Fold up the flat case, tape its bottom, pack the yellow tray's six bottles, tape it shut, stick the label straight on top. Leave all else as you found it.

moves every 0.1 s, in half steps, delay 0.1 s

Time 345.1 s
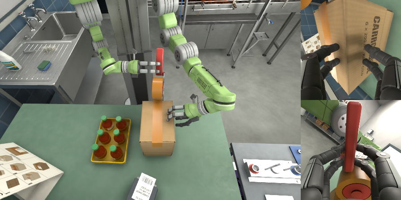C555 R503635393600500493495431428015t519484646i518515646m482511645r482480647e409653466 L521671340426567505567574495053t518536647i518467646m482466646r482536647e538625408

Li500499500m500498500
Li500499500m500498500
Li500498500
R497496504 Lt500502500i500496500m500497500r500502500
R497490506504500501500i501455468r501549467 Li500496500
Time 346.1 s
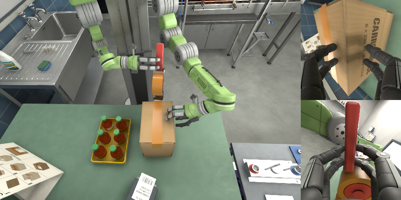C555 R503625394600500493494446416015t519484646i518515646m482512645r482481646e410651465 L521670340426567505567574495059t518538647i518463646m482463646r482537647e538626408

R496416473517500496500 L497506508501500496500
R495414465514500498500 L495512509501502494500t500502500i500498500m500498500r500502500
R489426452508500499500 L495502509t500508500i500492500m500492500r500508500
R485446437 L497488510t500513500i500486500m500485500r500513500
R478468416496502499500 L498464512t500517500i500480500m500479500r500517500
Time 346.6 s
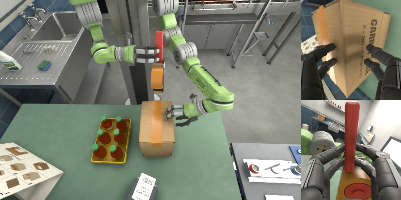C555 R501606382600500493494457410015t519484646i518515646m482512645r482481646e417646449 L520671341428569505569572495073t518545647i518456646m482456646r482544647e537626410

R474484403490502501500i501455469m501461474r501548467 L498444514498500498500t500518500i500481500m500481500r500519500
R466496404485504504500 L492442511496498489500t500516500i500482500m500483500r500519500
R456506415480506509500 L486452502493498479500t500515500i500484500m500484500r500519499
R437524436473510520500i501455469m501461473r501548467 L471470490488496460500t500518497i500483497m500483497r500518497
R419540458467516532500 L461482478480492444500t500519493i500483493m500483493r500518493
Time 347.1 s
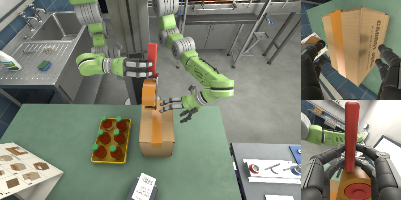C555 R491607358599507489495444417015t519484646i518515646m482512645r482481646e418642431 L518660341441581499581559493126t518571646i518427646m482427646r482573646e531622414

R407554472468520540500 L455486477475484438500t500518491i500483490m500483490r500518490
R404560478474520541500 L456482481470476441500t500517488i500481488m500481488r500519488
R406564476482520540500 L461478490465468448500t500518486i500480487m500480487r500520487
R411568473488520539500 L468474497462464456500
R411570471493520537500i501455469m501461473r501548467 L475472508459460464500
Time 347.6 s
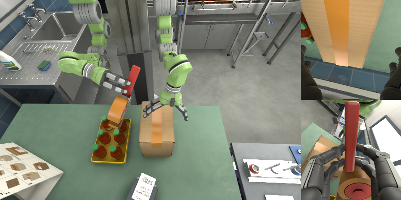C555 R465625349588537468505429430015t519484646i518515646m482512645r482481646e414643434 L509655335492594466599511507126t518599629i518400631m482400630r482600631e513636423

R411570473496520538500i501455469m501461473r501548466 L481472517458456470500
R410568479501520536500i501455469m501461473r501548466 L490476529457456478500
R407568486505520533500i501455469m501461473r501548466 L495480536454456481500
R406568492510518532500i501455469m501461473r501548466 L502484543452458485500
R406566496511518532500i501455469m501461473r501548466 L505488547449462487500
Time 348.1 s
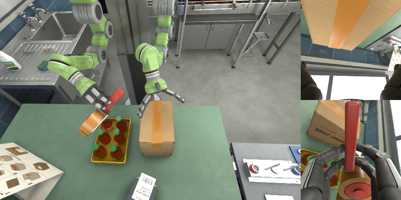C555 R440645343566562457513434426015t519484646i518515646m482512645r482481646e411644436 L506649342530570436590502544126t518601627i518398629m482398629r482602629e505651441

R403566498511518532500i501455469m501461473r501548466 L509498550450468485500
R403566498514518530500i501455469m501461473r501548466 L509506550450474485500
R404564504516518531500i501455469m501461473r501548466 L503514549450482483500
R407562513518518529500i501455469m501461473r501548466 L495526548451494479500
R407560525520516527500i501455469m501460473r501548466 L481544550453508475500
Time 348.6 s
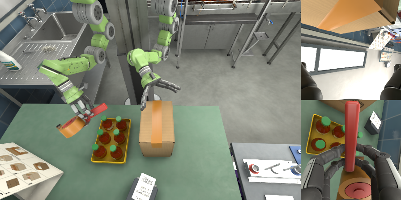C555 R412664343540582460516450415015t519484646i518515646m482513646r482482646e409645435 L507650354551530419581514557126t518601627i518398629m482398629r482602629e511664465

R408558535525516526500i501455469m501460473r501548466 L468562552459522474500
R408556545527516526500i501455469m502460472r501548466 L460580553471532476500
R410554551527516524500i501455469m502459471r501547466 L460596553483536479500
R409554553529514524500i501455469m502459471r501547466 L462604551493538481500
R410554551529514524500i502455469m502459471r501547466 L463606549498538484500
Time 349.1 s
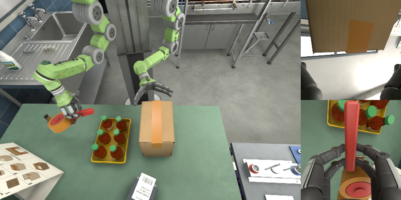C555 R386680355518596478511476403015t519484646i518515646m482513646r482482646e406644435 L496670367528501404596508528126t518601627i518398629m482398629r482602629e528666486

R410556549529514524500i502455469m502459471r501547466 L470590542500532486500
R416560548527514522500i502455469m502459471r501547466 L479564531501524490500
R438566537520510517500i502455469m502459471r501547466 L489536517501512494500
R462576523512506514500i502455469m502459471r501547466 L497512508500504498500
R484586512i502455469m502459471r502547466 L502502502
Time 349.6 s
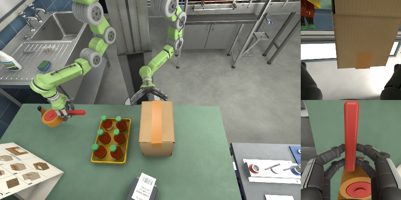C555 R367698365503600498503498400015t518484646i518515646m482514646r482483646e403649432 L489685374510500401599500510126t518601627i518398629m482398629r482602629e534666491

R497588506501502506500i502455469m502459471r502547467
R504568503499500504500i502455469m502459471r502547467
R506544503i502455470m502458471r502547467
R504526503i502455469m502458470r502547466
R504516503i502455469m502458470r502546466
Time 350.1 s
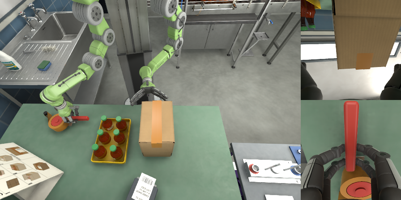C555 R366715366501600499502499400015t518485646i518515647m482514646r482483646e403655433 L490685374510500401599500510126t518601627i518398629m482398629r482602629e534666491

R502506502t499532482i502455469m502458470r502546467
R502504502502500502500t499526486i501461477m501465478r501540475
Rt500511496i501484494m501485494r501517494
R502500502t500499500i500500501m500500501r500500501
Ri500501500m500501500r500499500
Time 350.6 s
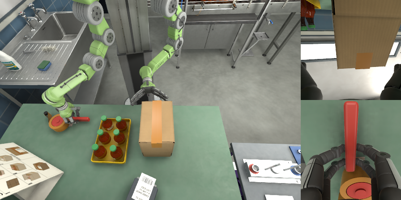C555 R366716366500600500502500400019t518482646i518517648m482516647r482480647e403656433 L490685374510500401599500510126t518601627i518398629m482398629r482602629e534666491

Rt500499500i500501500m500501500r500499500
Rt500499499i500502499m500502499r500499499
Rt500495499i500505499m500506499r500496499
Rt500488500i500512499m500513500r500490499
Rt500491501i500510500m500511500r500492500
Rt500495501i500506500r500495500
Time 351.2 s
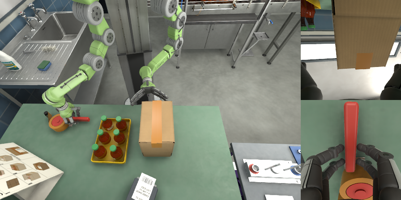C555 R366716366500600500502500400038t518472646i518526646m482526646r482473646e404656433 L490685374510500401599500510126t518601627i518398629m482398629r482602629e534666491

Rm500502500
R500496502
hold
hold
R502496502
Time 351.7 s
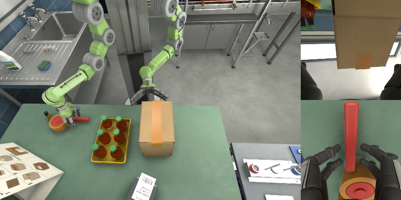C555 R366716366500600500502500400040t518472647i518528647m482528646r482472646e403656433 L490685374510500401599500510126t518601627i518398629m482398629r482602629e534666491

R502486502
R500472500
R500456500
R502440502
R502424502
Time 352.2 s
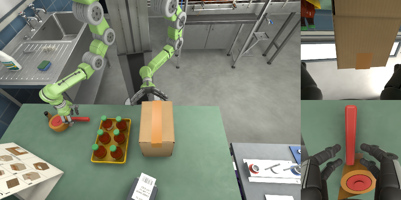C555 R366707366500600500502500400040t518472647i518528647m482528646r482472646e403653433 L490685374510500401599500510126t518601627i518398629m482398629r482602629e534666491

R502414498498498500500
R511420477492486497500
R525434455485470494500
R536448433477454495500
R547458416468442495500
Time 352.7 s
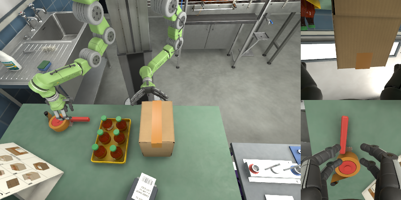C555 R371688356504599489523489403040t518472647i518528647m482528646r482472646e402646429 L490685374510500401599500510126t518601627i518398629m482398629r482602629e534666491

R556460409464436497500
R559454412462436496500
R561448416460438500500
R562444420457438502500
R565438427457440504500
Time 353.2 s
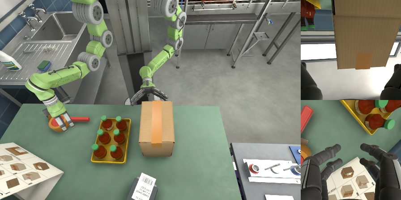C555 R387675332519591462571461441040t518472647i518528647m482528646r482472646e402647422 L490685374510500401599500510126t518601627i518398629m482398629r482602629e534666491

R567436431457442506500
R554444445463454507500
R540458461471466506500
R523476481484482502500
R508490497494494499500
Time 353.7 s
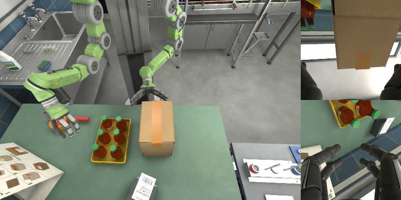C555 R400663318532579448587454484040t518472647i518528647m482528646r482472646e402647417 L490685374510500401599500510126t518601627i518398629m482398629r482602629e534666491

hold
hold
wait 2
L502498502
L503498505
hold
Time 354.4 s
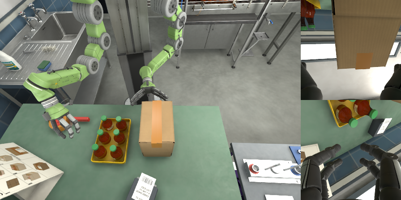C555 R400662318533579447587453484040t518472647i518528647m482528646r482472646e402647417 L490685374510500401599500510126t518601627i518398629m482398629r482602629e534666492

hold
L500498502
Re496532487
hold
hold
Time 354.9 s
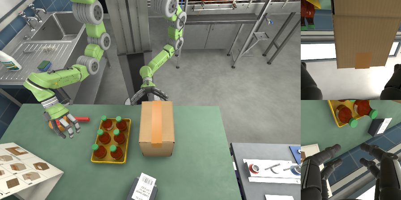C555 R400662318533578447587453484040t518472647i518528647m482528646r482472646e402648416 L490685374510500401599500510126t518601627i518398629m482398629r482602629e534666492

B499503498
B494512491
B487526480
B482539471
B478547465
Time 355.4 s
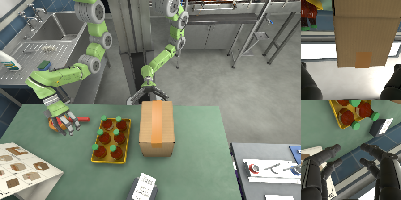C555 R399663327530579446586453479040t518472647i518528647m482528646r482472646e408648426 L492685378505500400600500505126t518601627i518398629m482398629r482602629e544665494

B477550464
B478548465
B481541470
B487528478
R488508492 B494513489
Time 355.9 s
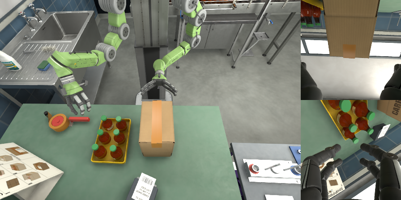C555 R407661350523578442583454470040t518472647i518528647m482528646r482472646e423648445 L505684390493500400600501493126t518601627i518398629m482398629r482602629e566666497

hold
hold
R494502498500500500500
R504496504
hold
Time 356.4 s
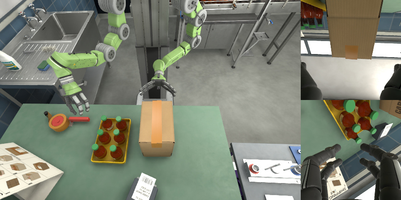C555 R403663349523579443583453469040t518472647i518528647m482528646r482472646e424648446 L502685388493500400600500493126t518601627i518398629m482398629r482602629e566666497

hold
hold
hold
hold
Re502492504 L496500490e488490496
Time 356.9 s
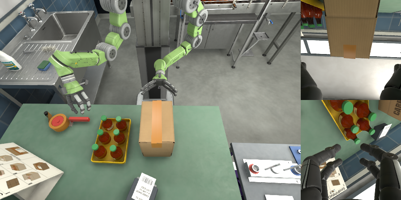C555 R405663349523579442583454469040t518472647i518528647m482528646r482472646e424648446 L503685389493500400600500493126t518601627i518398629m482398629r482602629e567666497

L497500478500498500500
L499502466
L499504454500498500500
L496502448500496500500
L494502448
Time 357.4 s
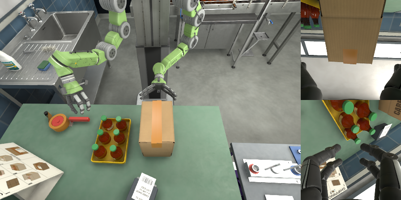C555 R405662350523578442583454469040t518472647i518528647m482528646r482472646e424647447 L502686377495500400600500495126t518601627i518398629m482398629r482602629e558667494

L494502448500498500500
L494502450500496500500
L494502450
L497500452502498500500t500497502i500503502m500503502r500497502
L499500460502498500500t500491507i500510506m500510506r500490506
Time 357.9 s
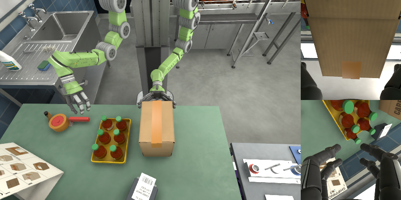C555 R405663349523578442583453469040t518472647i518528647m482528646r482472646e424647447 L500686364498500400600500498126t518601627i518398629m482398629r482602629e548669486

L497500472500498500500t500488510i500513509m500513509r500487508
L500502486t500489509i500513508m500513508r500488507
Lt500489508i500511507m500511507r500503498
Lt500499500i500502501m500502501r500499500
Lt500498501i500507504m500507504r500492505
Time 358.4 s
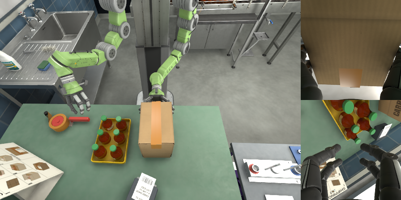C555 R405663350523578442583453469040t518472647i518528647m482528646r482472646e424647447 L500687360498500400600500498126t518590636i518410637m482410637r482593635e545670483

Lt500495502i500510505m500510505r500487507
Lt500494503r500490506
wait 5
Lt500490505i500516508m500516508r500484508
Lt500484508i500527511m500527511r500474511
Lt500481508i500531511m500531511r500470511
Lr500471511
L500492500
L500480502
L500464502500498494500
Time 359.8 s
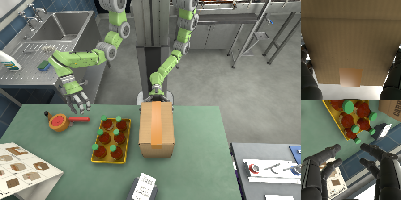C555 R405663349523579442583453469040t518472647i518528647m482528646r482472646e424647447 L500685360498500400600500498126t518587637i518412637m482412638r482589636e546670483

L498448504500500486500
L490446504499500470500
L484456506498500448500
L480472507496500430500
L478488507496502418500
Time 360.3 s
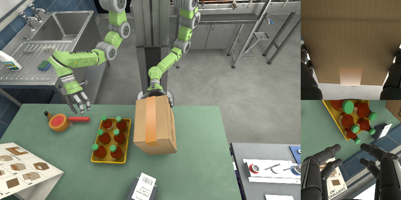C555 R405662350523578442583453469040t518472647i518528647m482528646r482472646e424647447 L496674361499500400593463499126t518587637i518412637m482412638r482589636e546667483

L478502507497502410500
L482508509497500408500
L486512508497500408500
L490518508497502408500
L496524508497502408500
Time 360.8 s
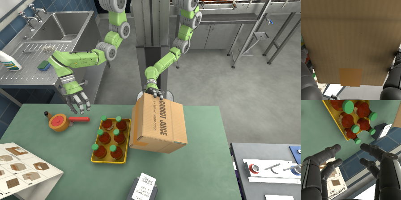C555 R405663349523578442583453469040t518472647i518528647m482528646r482472646e424647447 L492677362498500400532405499126t518587637i518412637m482412638r482589637e544665481

L500526510495500408500
L504528508495500410500
L510530508497500410500
L516530508497500408500
L520530507497502408500t500481508i500531511r500473511
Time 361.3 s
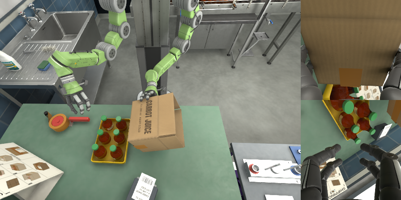C555 R405663349523578442583453469040t518472647i518528647m482528646r482472646e424647447 L493685364498500400448415501126t518587637i518412637m482412638r482589636e544663481

L524530507497502410500
L528528507495500410500
L528528509495500414500
L526528507498500422500
L522530505498500440500
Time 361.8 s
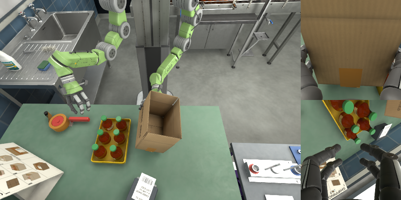C555 R405663349523578442583453469040t518472647i518528647m482528646r482472646e424647447 L500694365496500400402480503126t518587637i518412637m482412638r482589636e546662483

L514530504497500462500
L508532504497500480500
L504536502500500492500
L502536502
L502530502
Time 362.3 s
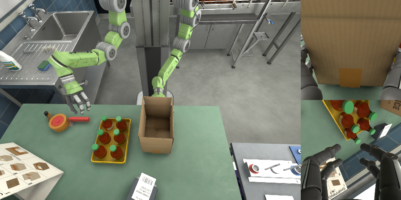C555 R405663349523579442583453469040t518472647i518528647m482528646r482472646e424647447 L502704365496500400400500504126t518587637i518412637m482412638r482589636e544664481

L500520502
L500508502
L502504504500500500500
hold
hold
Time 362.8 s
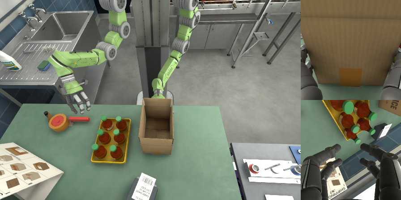C555 R405662350523578442583453469040t518472647i518528647m482528646r482472646e424647447 L501706365497500400400500503126t519587637i518412637m482412638r482589637e543665480

L502500500r500474510
hold
hold
hold
L502498502
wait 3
L500500502t500486506i500521509m500521509r500483508
L502502504t500496502i500506503m500506503r500495503
L502504506t500501500i500499500m500499500r500501500
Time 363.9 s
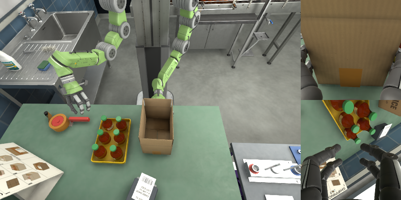C555 R405663349523578442583453469040t518472647i518528647m482528646r482472646e424647447 L502706365497500400400500503126t518587637i518412637m482412637r482589636e543665480

Lt500501499i500499499m500499499r500501500
L502504504t500501499i500499499m500498499r500501500
Lt500502498i500498498m500498498r500502499
Lt500507494i500491495m500491495r500507496
Lt500511491i500488493m500489493r500510494
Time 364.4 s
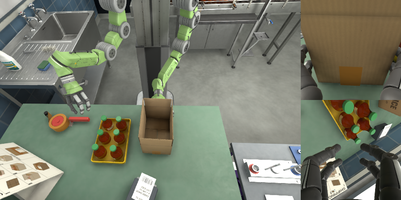C555 R405663349523578442583453469040t518472647i518528647m482528646r482472646e424647447 L502706365497500400400500503126t519590635i518409635m482409635r482593635e543665480

Lt500509493
hold
Lm500498498
hold
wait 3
L502496502
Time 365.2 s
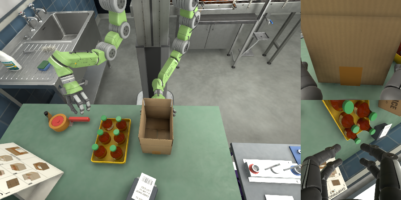C555 R405663349523578442583453469040t518472647i518528647m482528646r482472646e424647447 L502706365497500400400500503126t519600627i518398629m482400630r482602629e543665480

hold
hold
L500498504
L501494518
L503490534
L506486554
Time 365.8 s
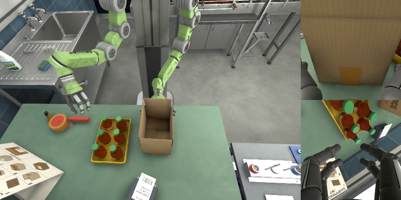C555 R405663349523579442583453469040t518472647i518528647m482528646r482472646e424647447 L502705368497500400400500503126t519600627i518398629m482400630r482602629e545664483

L504478566
L504474570
L504468570
L502452566
L502442560
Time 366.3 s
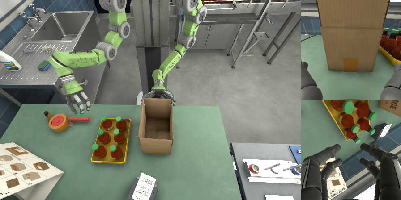C555 R405662350523578442583453469040t518472647i518528647m482528646r482472646e424647447 L503698385496501400400500504126t519600627i518398629m482400630r482602629e558659491

L501444546
L503456532
L503476518
hold
hold
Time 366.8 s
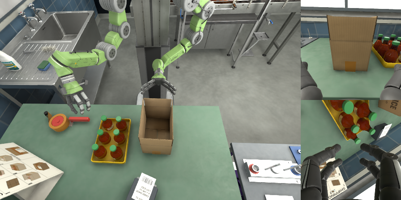C555 R405662349523578442583453469040t518472647i518528647m482528646r482472646e424647446 L503688394496500400400500504126t519600627i518398629m482400630r482602629e565654492

hold
R508502502502486510500t500503500i500497500m500497500r500503500 L514488492498490514500
R518508503505468520500t500505500i500495500m500495500r500505500 L529476481497480530500
R528514503509452528500t500505500 L547462471497468548500
R532516503511438536500t500501500i500499500m500499500r500501500 L559452462496458562500
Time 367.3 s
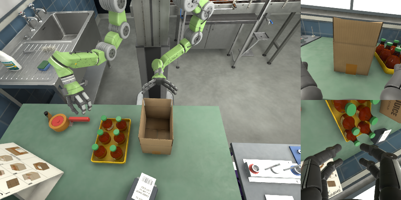C555 R407664350524582448591463482034t518475647i518525647m482525646r482475646e424645443 L507684391506499400401485494126t519600627i518398629m482400630r482602629e563655492

R534514503511430538500t500507498i500490497m500490497r500510497 L565448458494454568500
R532510505511428538500t500501500i500498500m500498500r500502500 L567450458494454570500
R530506507511428536500t500505498i500493498m500493498r500507498 L565452460494454570500
R530504509511426532500t500498501i500503502m500503502r500497502 L565456464492454570500
R526500509513426530500 L563462466492454570500
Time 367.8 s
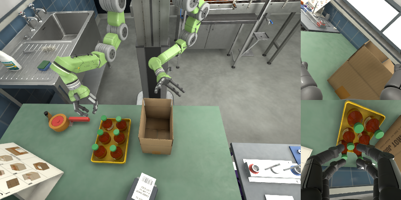C555 R415668351520594472590494543023t518480645i518519645m482519645r482481645e427640434 L525672380544511411440430462126t519600627i518398629m482400630r482602629e552657489

R524496509513426530500 L563468470490454570500
R522492507513424528500i500502500e519462473 L561472470488456570500e475502479
R522490507513426524500 L561476470488456570500
R520494507513432522500 L557480470490456570500
R516506508513440518500 L553484470490458570500
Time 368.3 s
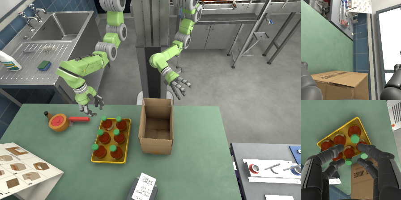C555 R422667354505600495535503593028t518478647i518522647m482522647r482478647e432633427 L544665371560543433521410461126t519600627i518398629m482400630r482602629e542656479

R510530506508460512500 L551486466488460570500
R504552504504480506500 L551488462488460570500
R500554504 L549492458488462572500
R500540502 L545494457490466574500
R502522502 L545498455492468574500
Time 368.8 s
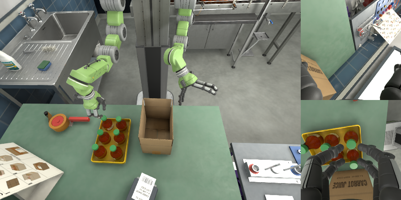C555 R422678354500600500516500599028t518478647i518522646m482522647r482478647e434639427 L557664360542573446582444489126t519600627i518398629m482400630r482602629e540650464

R502506504 L545502455492470574500
L543506459494472576500
L541508463494474578500
L539508467494476578500
L537510471494476576500
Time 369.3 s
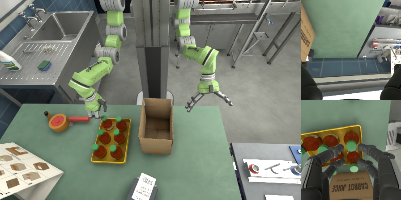C555 R423679354500600500516500599028t518478647i518522646m482522647r482478647e434640427 L566666349503585448599505514126t519600627i518398629m482400630r482602629e550642450

L531508479494480562500
L522506487495486544500
L508502496497494524500
hold
hold
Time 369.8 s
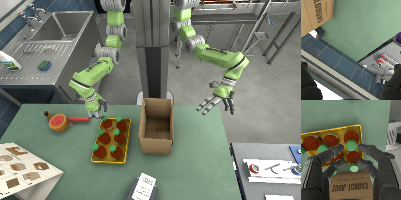C555 R423679354500600500516500599028t518478647i518522646m482522647r482478647e434640427 L572668344474578444585547526126t519600627i518398629m482400630r482602629e557640447

L498500502
hold
R498498502
hold
hold
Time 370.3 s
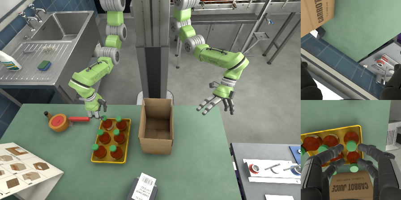C555 R423679354500600500516500599028t518478647i518522646m482522647r482478647e434640427 L572668344474579444585546525126t519600627i518398629m482400630r482602629e557640447

hold
R500534504e500498498 Le500490500
R500566506
R500566506
R500548504
R498522502
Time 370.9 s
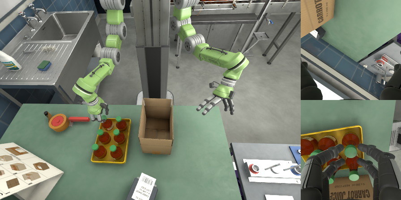C555 R423692355500600500516500599028t518478647i518522646m482522647r482478647e435644429 L572668344474579444585546525126t519600627i518398629m482400630r482602629e556639447

hold
R500498504
Rt500503500i500497500m500496500r500503500
Rt500508500i500492500m500494500r500506500
Ri500490500
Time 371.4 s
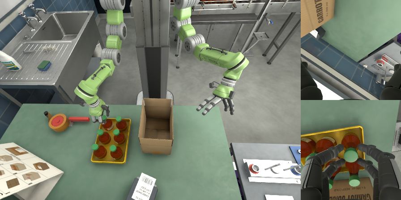C555 R423693355500600500516500599023t518481647i518520647m482519647r482480647e435645430 L572668344474579444585546525126t519600627i518398629m482400630r482602629e556639447

R500500502i500495500m500494500r500506500
Rt500504500i500495500m500494500r500506500
R500498502500498500500t500503499i500496498m500495498r500505498
Rt500508497i500488496m500488495r500512495
Rt500509496i500487494m500486493r500514493
